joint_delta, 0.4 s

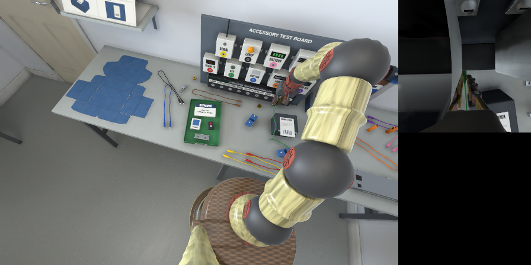R joints 21 27 33 81 3 29 -10, 652 -228 77, 17 -4 -98, -23 -97 0, 10. Torso joints 191. Base. Camera 38 192 911, 43 2 -90, 5 -100 0

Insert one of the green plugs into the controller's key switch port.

R498508496488498497503490
